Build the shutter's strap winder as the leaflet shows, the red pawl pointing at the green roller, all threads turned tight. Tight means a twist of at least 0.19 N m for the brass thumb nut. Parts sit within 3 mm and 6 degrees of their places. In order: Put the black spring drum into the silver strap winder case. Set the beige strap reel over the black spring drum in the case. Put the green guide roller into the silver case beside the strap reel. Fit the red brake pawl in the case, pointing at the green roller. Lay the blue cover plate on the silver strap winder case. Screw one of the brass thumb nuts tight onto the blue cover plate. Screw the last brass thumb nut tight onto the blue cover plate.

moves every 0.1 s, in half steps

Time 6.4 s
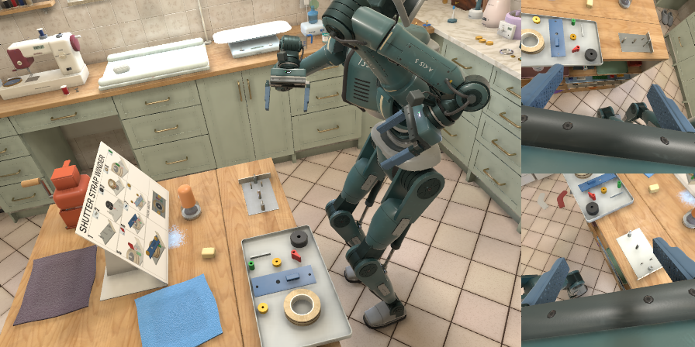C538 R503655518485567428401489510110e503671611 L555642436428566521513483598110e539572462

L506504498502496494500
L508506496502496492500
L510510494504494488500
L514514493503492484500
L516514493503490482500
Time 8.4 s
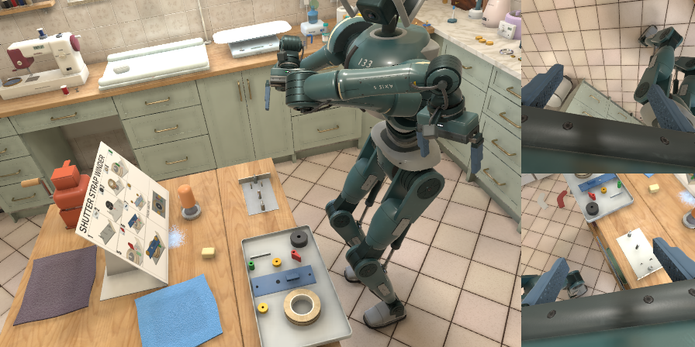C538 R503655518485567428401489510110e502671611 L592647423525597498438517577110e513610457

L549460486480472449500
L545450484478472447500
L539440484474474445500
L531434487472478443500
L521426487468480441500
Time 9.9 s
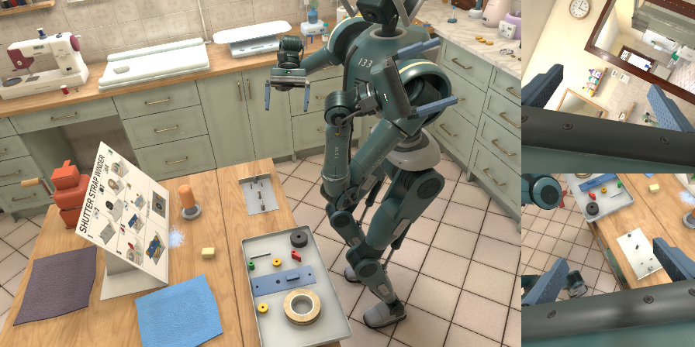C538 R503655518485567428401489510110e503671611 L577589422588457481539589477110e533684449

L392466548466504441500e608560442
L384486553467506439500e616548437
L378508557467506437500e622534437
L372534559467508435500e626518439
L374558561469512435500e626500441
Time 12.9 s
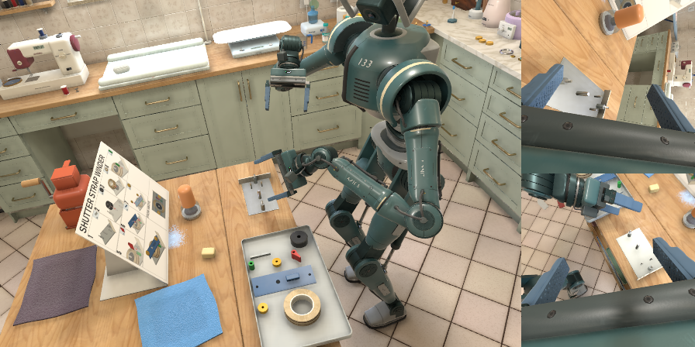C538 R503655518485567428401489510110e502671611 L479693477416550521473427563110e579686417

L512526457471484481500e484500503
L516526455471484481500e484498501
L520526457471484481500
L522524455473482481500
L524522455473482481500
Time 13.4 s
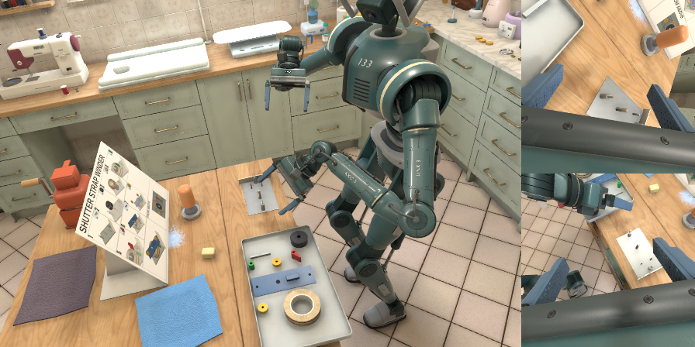C538 R503655518485567428401489510110e502671611 L484700465425566493451452573110e575686417

L528520457475484483500
L528518457475484485500
L530516459477484485500
L530514461477486485500
L530512463479486487500
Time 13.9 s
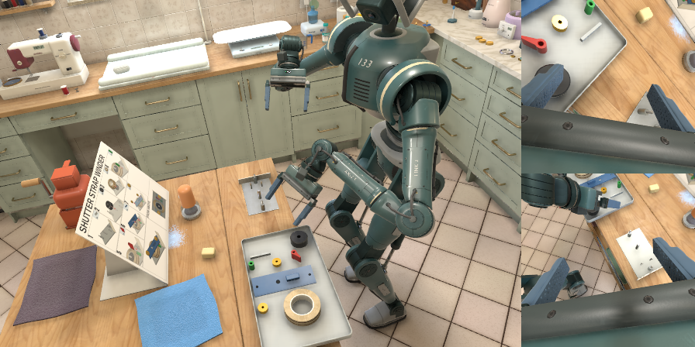C538 R503655518485567428401489510110e502671611 L492704453437571468436476573110e574685417

L529510465482486489500
L527508469484488489500e496492494
L525504471484488491500e494492494
L525502475486490491500
L521502479488492493500
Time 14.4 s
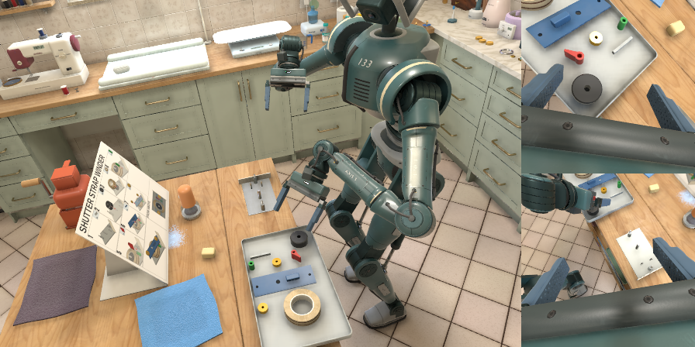C538 R503655518485567428401489510110e502671611 L499705445448570451427493568110e573684416

L517502483490492494500
L513502485492492494500
L512500490494494496500
L508500494496498498500
L506500496498498498500
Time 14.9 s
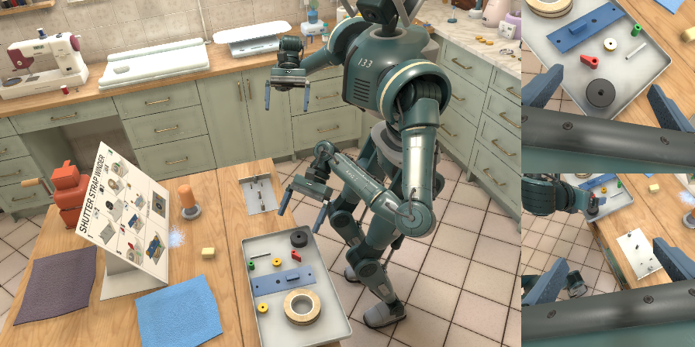C538 R503655518485567428401489510110e502671611 L502706442452568444424500565110e573684416

hold
L500500500500500500500
hold
hold
L498522500500500500460
L498544498498500500460
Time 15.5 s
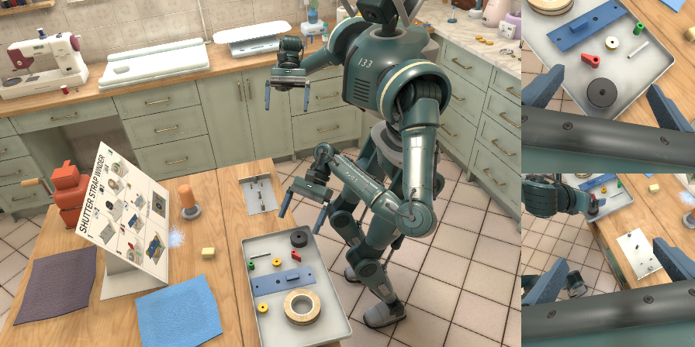C538 R503655518485567428401489510110e502671611 L502709442453568444424500564103e574684416

L498554496498500500460
L498552496500500500465
L498540498
L500526500
L500516502
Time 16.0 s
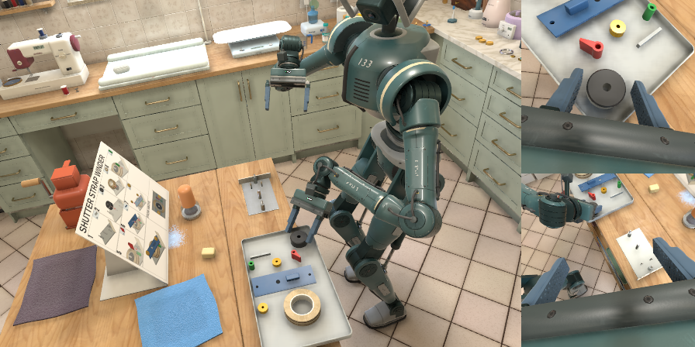C538 R503655518485567428401489510110e502671611 L501719441453568443423500564063e577686417

L500512500
L500508500
L500506500
hold
hold
L500500500500500500478
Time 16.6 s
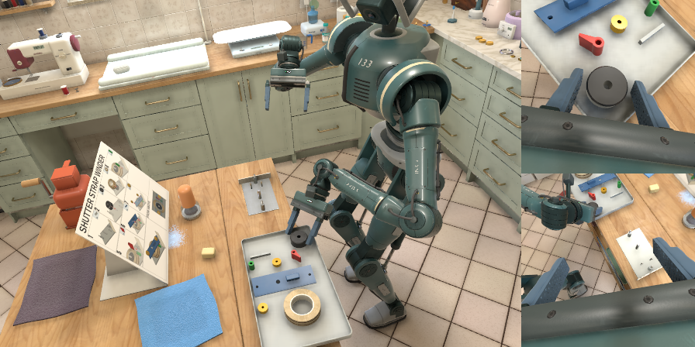C538 R503655518485567428401489510110e502671611 L501721442453568443423500564063e577686417

hold
hold
hold
hold
hold
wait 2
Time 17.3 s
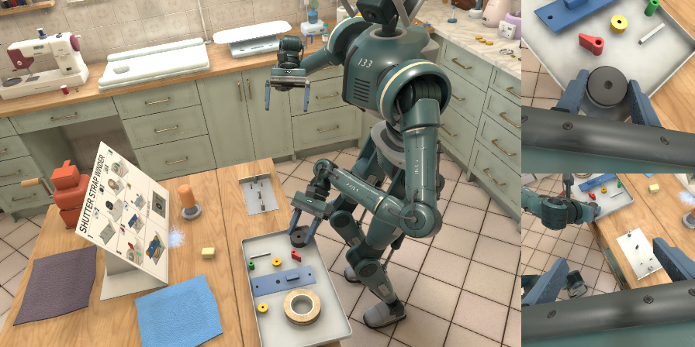C538 R503655518485567428401489510110e502671611 L501721442453568443423500564050e577686417

R493504516 L500478500500502500500
R483510535 L496456506500504500500
R476516555 L481442529500514500500
R471520569 L464442558500528500500
R469524581 L449454582498540500500
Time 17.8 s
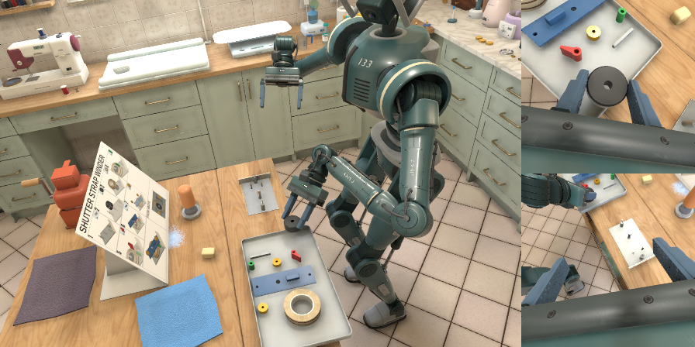C538 R497659531485567427401490510110e511672624 L496709450445568451434501575050e572685417

R470526591e580500591 L440466599500548500500
R474528593e588494584 L436478607500550500500
R476528593e589486576 L436488609500552502500
R480526593e591482568 L436496609500554502500
R486526593502500500500e586488552 L440504607502552500500
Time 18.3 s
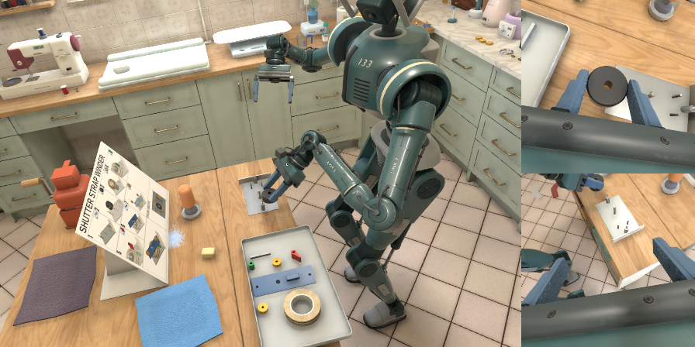C538 R491666556485567427401490510110e534670646 L480705479429568481476501597050e557687426

R489524585e575498533 L446512598502546500500
R493522572e561510516 L455518582500540500500
R496518556 L470524557500528500500
R500512538 L483526535502516500500
R499506520 L493518514502508500500
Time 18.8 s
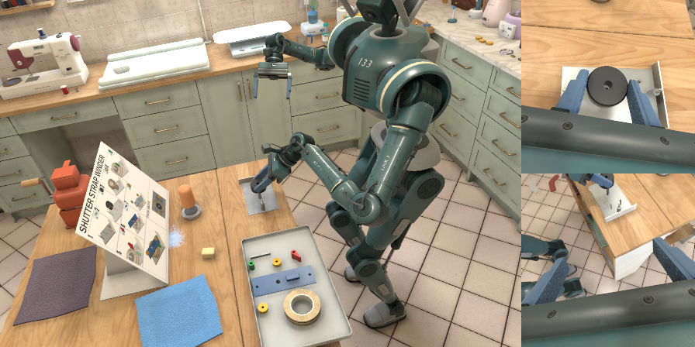C538 R490670572485567427401490510110e549672650 L471711495427568501502501600050e549687432

hold
hold
hold
L500504500
L498510500
L498514502
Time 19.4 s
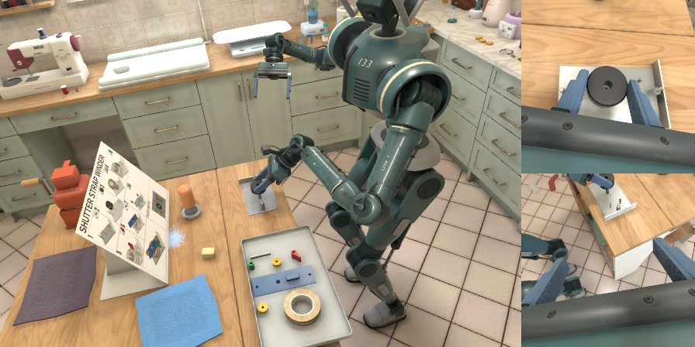C538 R490670572485567427401490510110e550672650 L471712496427568502503500600050e549687432

L500516500
L500520500
L500528500
L500530500
L500530500
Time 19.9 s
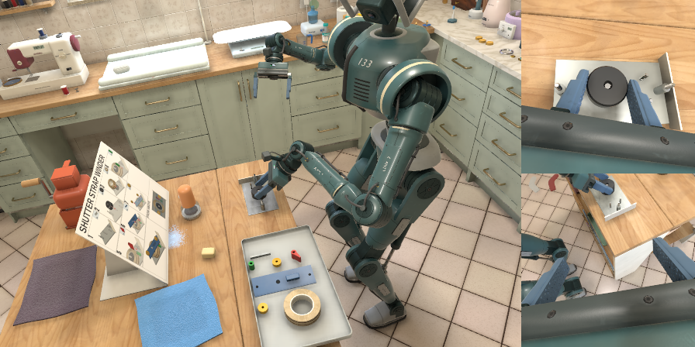C538 R490670572485567428401490510110e550672650 L471718496427568502503500600050e551689432

L500522500
L500514500
hold
L502502500
hold
hold
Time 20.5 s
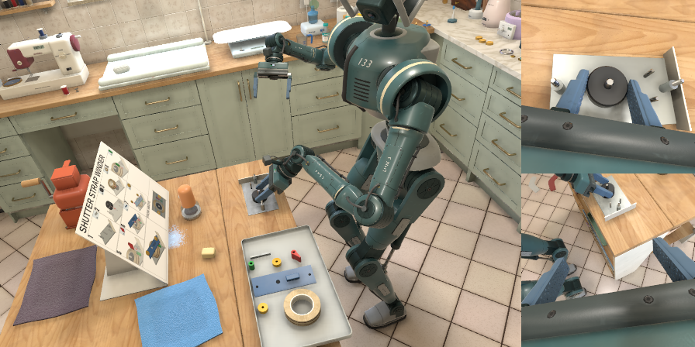C538 R490670572485567428401490510110e550672650 L471722496426568502503500600050e552690432

L500502500498498500510
hold
hold
hold
L500496500
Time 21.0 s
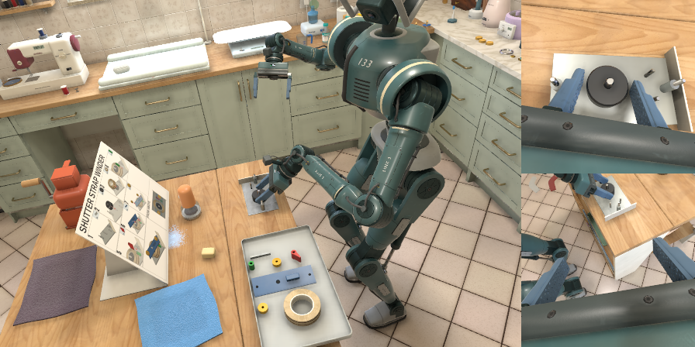C538 R490670572485567427401490510110e550672650 L471722496426568501502501600060e552690433

L500476500
L500450496
L505428478500498500500
L512422455500494500540
L519436423500490500540
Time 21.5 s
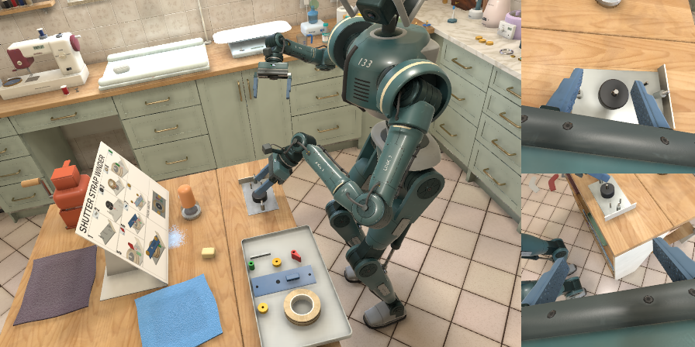C538 R490670572485567427401490510110e550672650 L473706489426567499499501600068e550685428

L526454395500486500540
L531466377500482500534
L535478372500482500500e577452427
L535486370500482500500
L533490375500482500500
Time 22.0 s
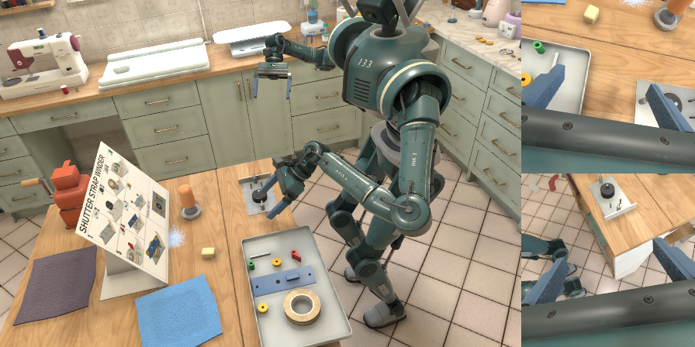C538 R490670572485567427401490510110e550672650 L481699456427568487484501599106e567672409

L533494375500482502500
L533498371500480502500
L533502373500482500500
L535504370500482500500
L535508372500482500500
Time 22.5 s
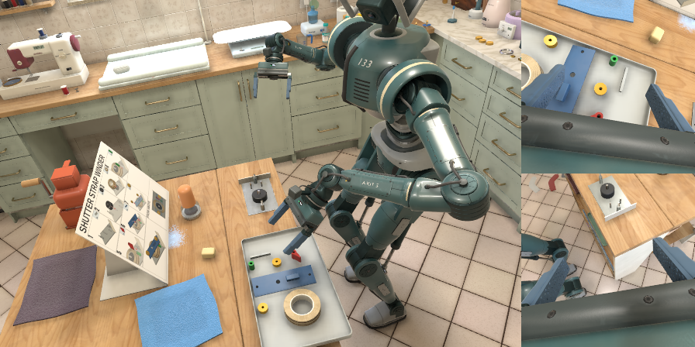C538 R490670572485567427401490510110e550672650 L489699421430567476467500594106e588649397

L535514372498482500500
L535522376498482500500
L533528379500482500500
L530538397500484500500
L525546417498488500500
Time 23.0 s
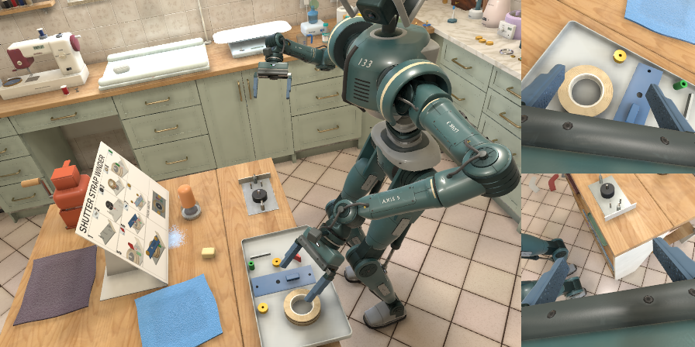C538 R490670572485567427401490510110e550672650 L497707390434567465453500588106e597633396

L514548451498492500500
L505542480500496500500
L502526496
hold
hold
hold
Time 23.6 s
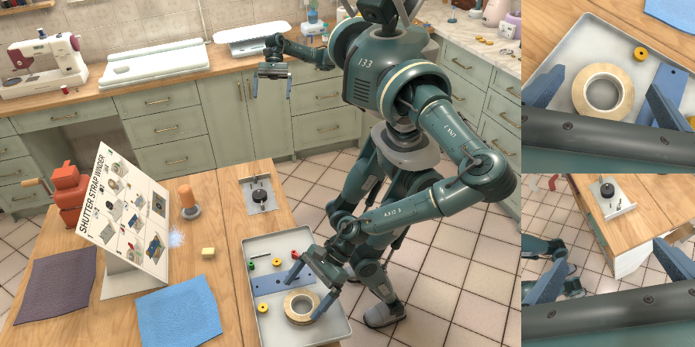C538 R490670572485567427401490510110e550672650 L498714386435566463451501587106e596636396

L500514500
L500528500
L502536500
L502534502
L500524500
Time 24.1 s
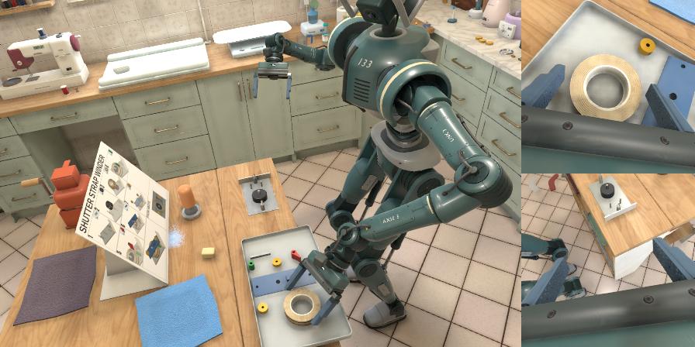C538 R490670572485567428401490510110e550672650 L499720386435566463451501587106e595641396

L500512500
hold
hold
L500500500500500500476
hold
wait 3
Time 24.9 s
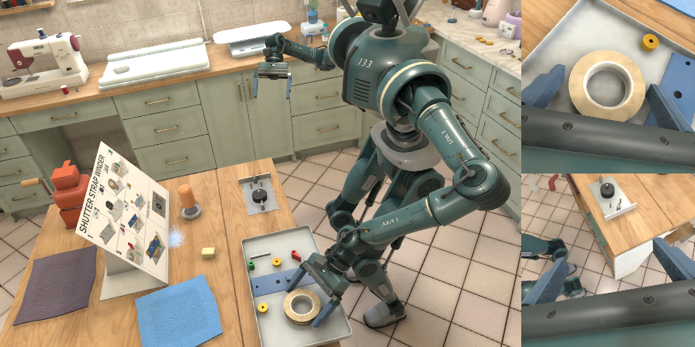C538 R490670572485567428401490510110e550672650 L499722386435566463451501587106e595642396

hold
hold
hold
hold
hold
L500476500500500500490
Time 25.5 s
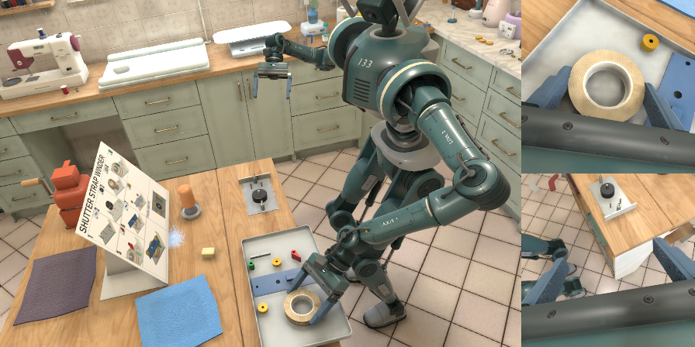C538 R490670572485567427401490510110e550672650 L499722386435566463451501587090e595642396

L498448502500502500500
L495420514500506500500
L489410536500510500500
L479420571500520500500
L468438603500528500500
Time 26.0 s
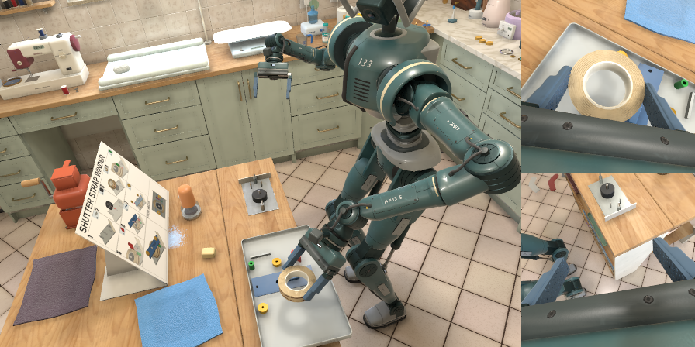C538 R490670572485567427401490510110e550672650 L496703394432567469459501591090e597630396

L463458622500534500500
L461470632500536500500
L463480632500536500500
L461486634502538502500
L463494632502538502500
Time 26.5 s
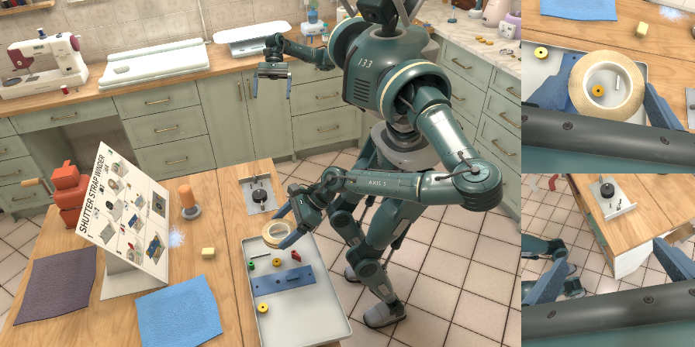C538 R490670572485567428401490510110e550672650 L488696425426567489487501599090e591644396

L463498634500538500500
L464502636500538500500
L465508634500536500500
L467516631500536500500
L467520631500538502500
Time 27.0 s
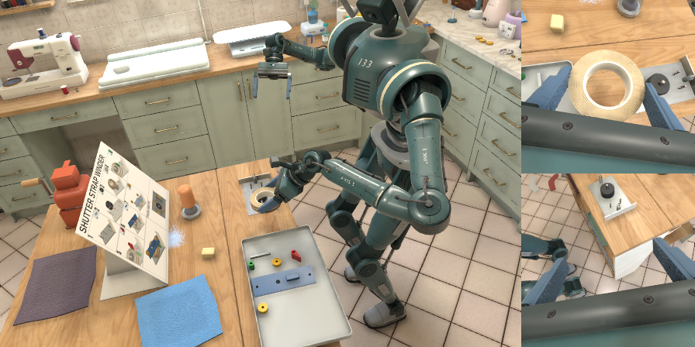C538 R490670572485567428401490510110e550672650 L478697465428567518524501597090e572667404

L469530629500536502500
L471540623500534500500
L476554603500528500500
L483560573502520500500
L492558540502512500500
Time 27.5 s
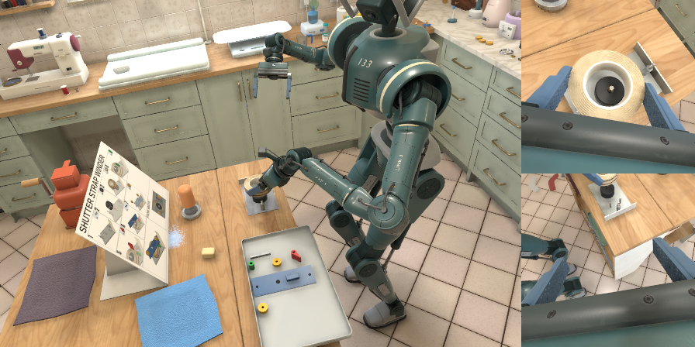C538 R490670572485567428401490510110e550672650 L472709494435566537551501586090e556679418

L497548514
L500528500
L502510498500500500500
hold
hold
L500502500
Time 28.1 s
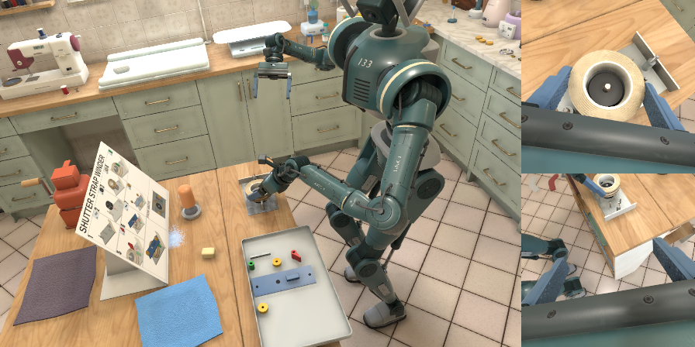C538 R490670572485567428401490510110e550672650 L471716496436566539552500585090e557681420

L500506502498500500500
L500510502
L500512500
L500516500
L500516500
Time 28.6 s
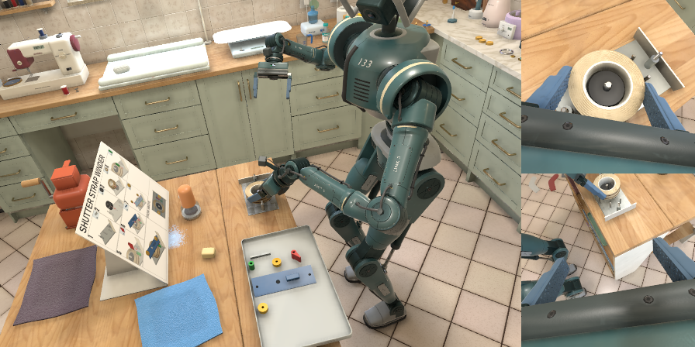C538 R490670572485567427401490510110e550672650 L471718496436567539552501585090e557682420

L500516500
L500516500
L500516500
L502512500
hold
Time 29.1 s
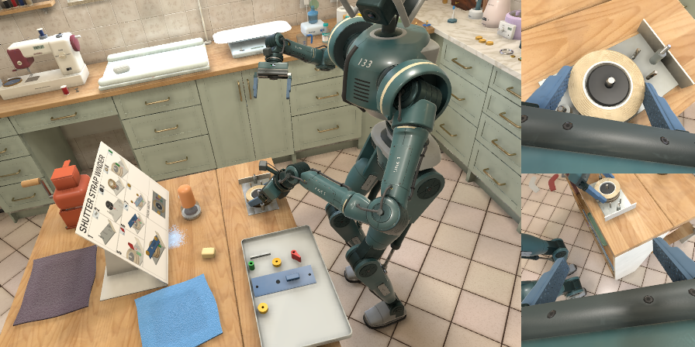C538 R490670572485567427401490510110e550672650 L471722496436566539552501585090e558683421

hold
L500502500500500500510
hold
hold
L500500500
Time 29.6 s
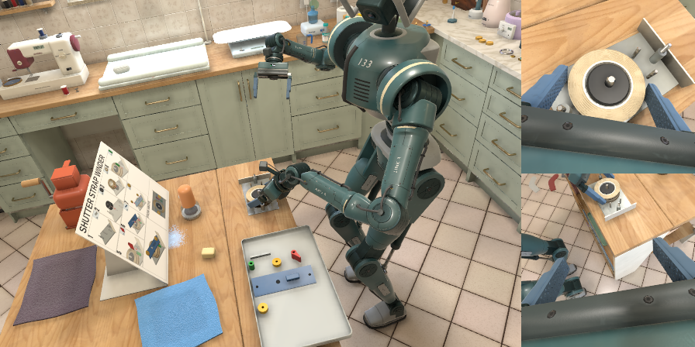C538 R490670572485567427401490510110e550672650 L471723496436566539553501585100e558683421

L500496500
L500476500
L500452494
L497438472500494500500e501478480
L494434444500484500460e511474474
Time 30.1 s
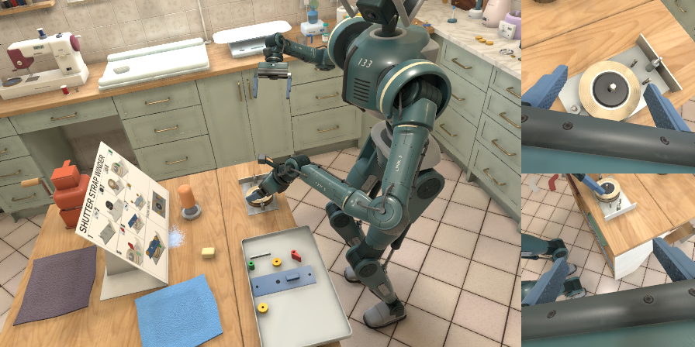C538 R490670572485567427401490510110e550672650 L471712492435566537550501587100e557680418

L492446410500474500460e528468461
L493464384500468500460e542466456
L493482370502464502460
L491490370502464502460
L491496368500464502460
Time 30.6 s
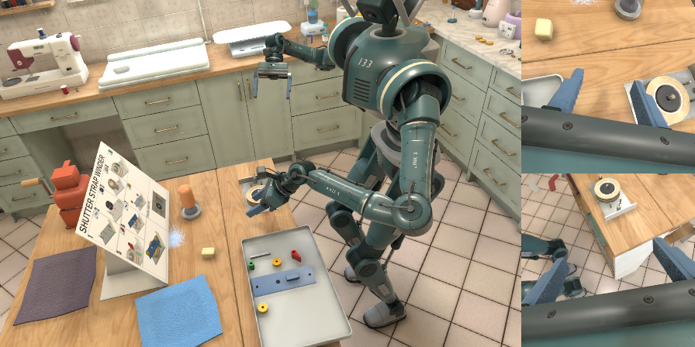C538 R490670572485567427401490510110e550672650 L468705460426565516521500598057e568671408

L493502368500464502466
L495510370500464502500
L493516370500464500500
L493524388500468500500
L496532406498472502500
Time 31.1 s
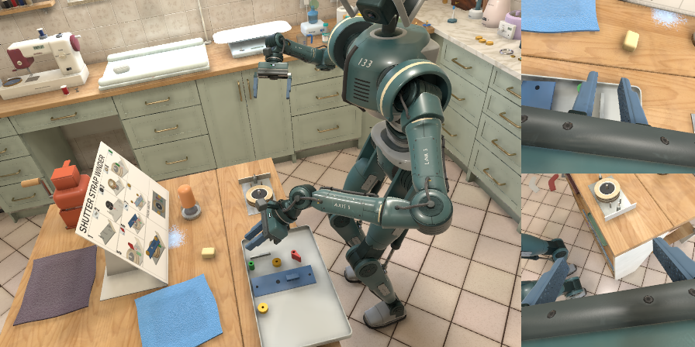C538 R490670572485567427401490510110e550672650 L466709428424565492489500599027e576666403

L500536440498482502500e510516506
L501536470500492500500e504518508
L500522490
hold
hold
hold
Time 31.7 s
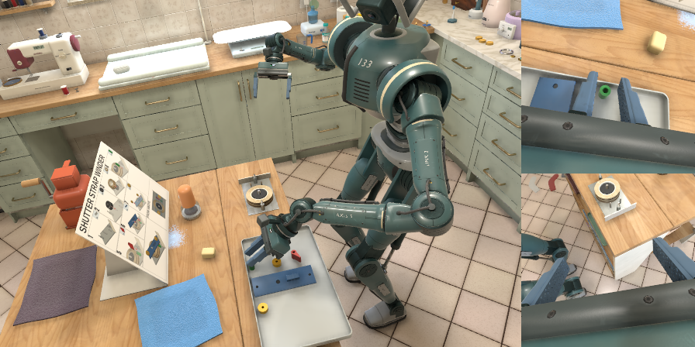C538 R490670572485567428401490510110e550672650 L466715421424564487484500599027e577668404

L500510502
L500520502498498500500
L500526500
L500522500500500500500
L500516500
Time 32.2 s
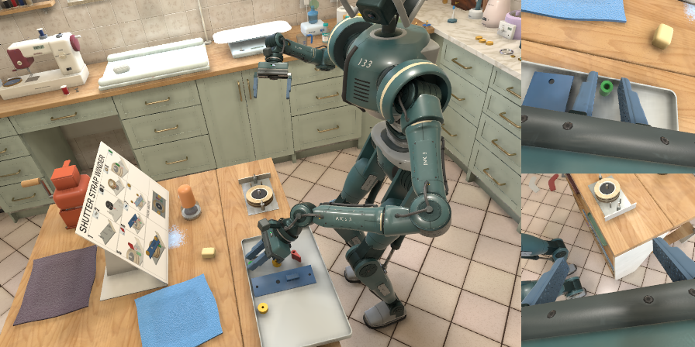C538 R490670572485567428401490510110e550672650 L466720421424564486483501599027e577670405

L500508500
hold
hold
L500500500500500500480
hold
hold
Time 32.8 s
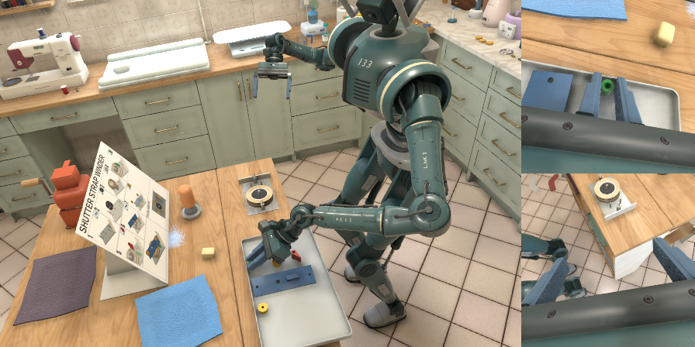C538 R490670572485567427401490510110e550672650 L466720421425564486483501599015e577671406

hold
hold
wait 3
L500478500
L500454506500504500500
L500444538500518500500
